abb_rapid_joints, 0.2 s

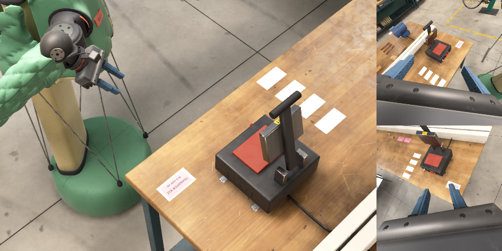R joints 93 125 -40 138 -65 83 33, 307 -552 1416, 70 0 -72, -14 -98 -14, 44. L joints 92 25 -41 88 -66 88 -43, 740 5 1565, -4 -82 -57, -89 28 -35, 110. Torso joints 705. Camera 585 -1629 2688, -4 59 -81, 100 4 -3
T_ROB_R: MoveAbsJ [92.8,124.6,-39.6,137.8,-64.7,82.7,33.0], vmax, fine, tool0;
T_ROB_R: g_MoveTo 43.6;
T_ROB_L: MoveAbsJ [92.4,25.3,-41.0,88.2,-66.2,88.3,-43.0], vmax, fine, tool0;
T_ROB_L: g_MoveTo 110.0;
Set_torso [705.4];

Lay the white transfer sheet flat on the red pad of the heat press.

T_ROB_R: MoveAbsJ [90.5,125.3,-45.7,139.3,-71.8,79.4,35.9], vmax, fine, tool0;
